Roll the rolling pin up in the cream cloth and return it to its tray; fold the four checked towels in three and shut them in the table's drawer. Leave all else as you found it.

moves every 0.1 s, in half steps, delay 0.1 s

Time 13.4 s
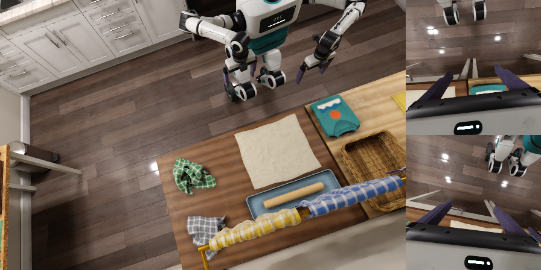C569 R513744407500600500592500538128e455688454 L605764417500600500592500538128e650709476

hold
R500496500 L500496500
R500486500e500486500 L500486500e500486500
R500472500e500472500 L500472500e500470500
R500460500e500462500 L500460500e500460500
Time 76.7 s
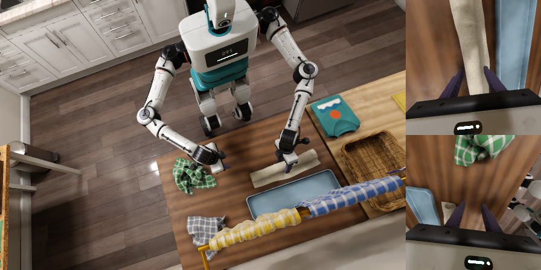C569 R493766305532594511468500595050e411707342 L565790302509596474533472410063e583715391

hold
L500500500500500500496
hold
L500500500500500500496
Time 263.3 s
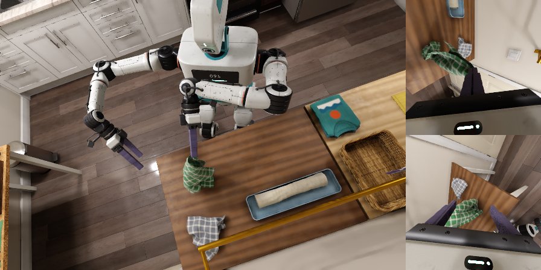C569 R400729299551570450462571559103e352699404 L466701297499559419532424444002e540660336

R550478509473478486500 L565440501487494489500e543440542
R552480507473478486504 L567442502487494489500e543448540
R552480507473476486500 L566442504487494489500e541456540
R550480509473478486500 L564442505487494487500e539456545
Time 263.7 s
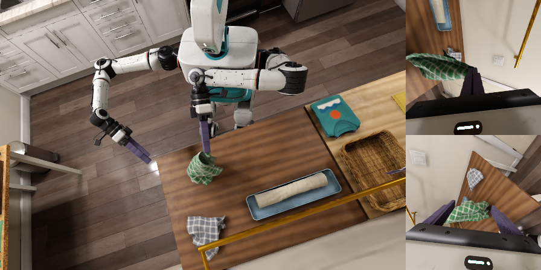C569 R411724301566553447461585537110e351702409 L481688297507550414528416453002e550648344

R552480509477480481500 L564442505486492485500e533456552
R554480510482482477500 L563442507484490484500e529454558
R554480508486482474500 L565442508484490484500e529464552
R554480508486482474500 L567442508484490484500e533476539
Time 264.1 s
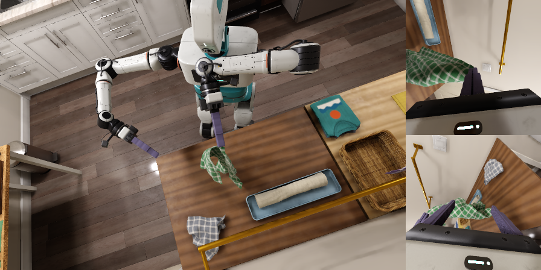C569 R422719303580534451472594519110e351704409 L494675299517539410520409464002e557639356

R557480507486482474500 L571442509485490482500e535484533
R559480507486484474500e506532477 L570442511485490482500
R559480507484484473500e509550474 L569444513485490482500
R554482508486484474500e512560470 L566448512484490484500
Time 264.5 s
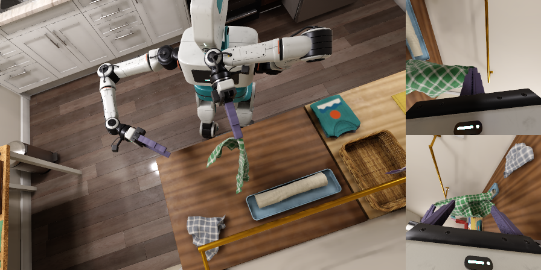C569 R435715304591512459490599505110e352711404 L510662301528526408510404476002e566636363

R532490505493490485500e510540478 L542468508491494490500
R512498502498496495500 L514490503
hold
hold
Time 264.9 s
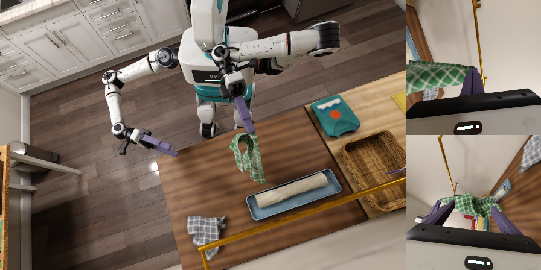C569 R439714305593504463497600501110e354716401 L515658302531521407507402480002e569636366

hold
R500500500 L500500500
hold
hold
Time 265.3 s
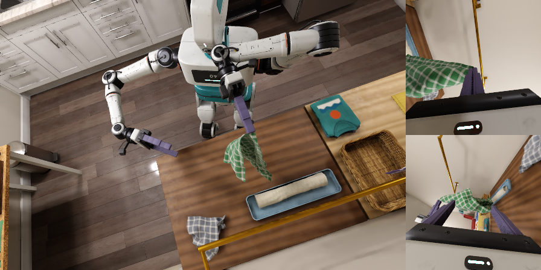C569 R439714305593504464497600501110e354716401 L515658302531521407507402480002e569636366

hold
hold
hold
hold
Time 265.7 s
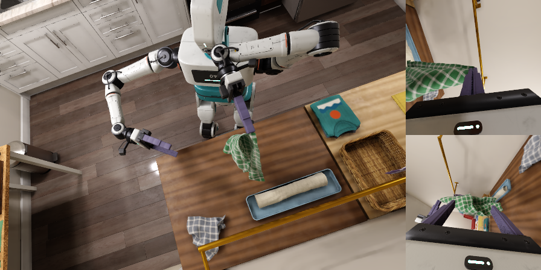C569 R439714305593504464497600501110e354716401 L515658302531521407507402480002e569636366

hold
hold
hold
hold
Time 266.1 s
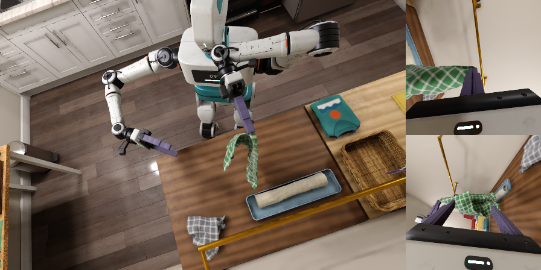C569 R439714305593504464497600501110e354716401 L515658302531521407507402480002e569636366

hold
hold
hold
hold
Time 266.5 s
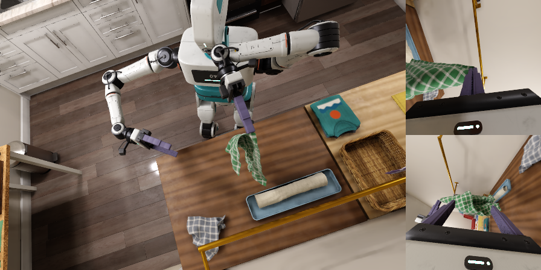C569 R439714305593504464497600501110e354716401 L515658302531521407507402480002e569636366

hold
hold
hold
hold
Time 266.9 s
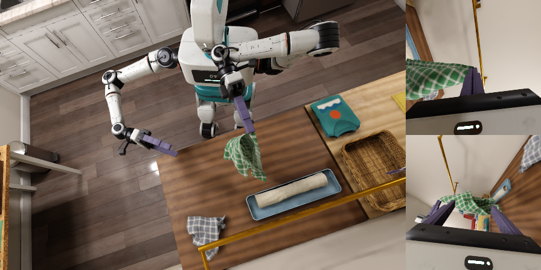C569 R439714305593504464497600501110e354716401 L515658302531521407507402480002e569636366

hold
hold
hold
hold
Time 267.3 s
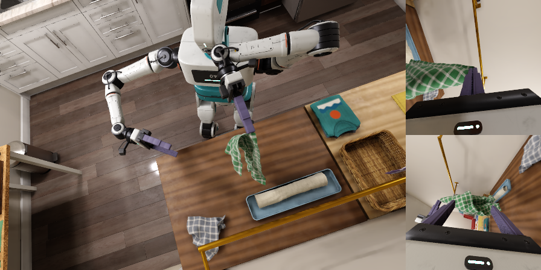C569 R439714305593504464497600501110e354716401 L515658302531521407507402480002e569636366

hold
hold
hold
hold
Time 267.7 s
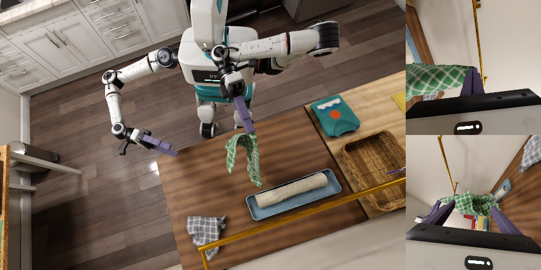C569 R439714305593504464497600501110e354716401 L515658302531521407507402480002e569636366

hold
hold
hold
hold
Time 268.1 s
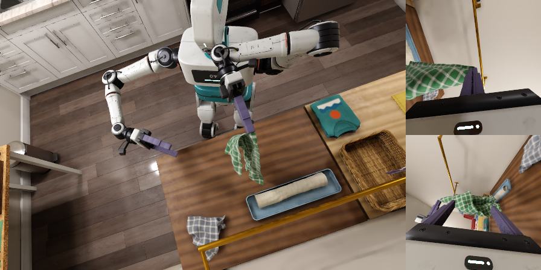C569 R439714305593504464497600501110e354716401 L515658302531521407507402480002e569636366

hold
hold
hold
hold
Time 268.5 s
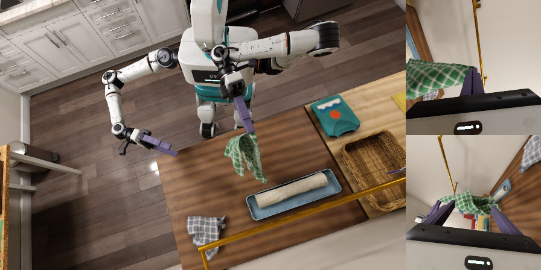C569 R439714305593504464497600501110e354716401 L515658302531521407507402480002e569636366

hold
hold
hold
hold
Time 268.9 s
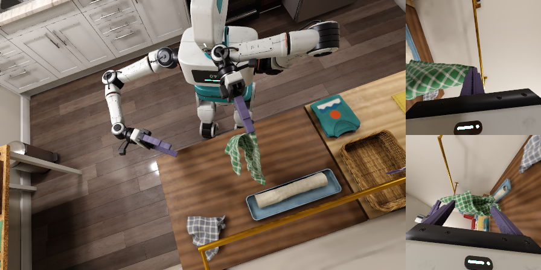C569 R439714305593504464497600501110e354716401 L515658302531521407507402480002e569636366

hold
hold
hold
hold
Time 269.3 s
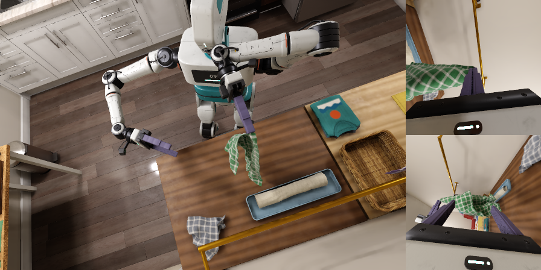C569 R439714305593504464497600501110e354716401 L515658302531521407507402480002e569636366

hold
hold
hold
hold
